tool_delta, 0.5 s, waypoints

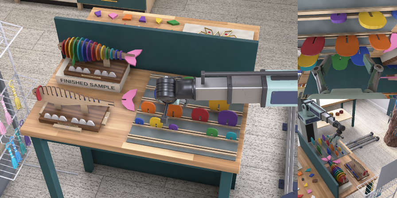R 49 1290 1284, 14 83 54, -97 0 25, 86. Base. Camera 1384, -3 70 71, 100 4 0

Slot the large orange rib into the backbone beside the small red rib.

R525500538 B500500500
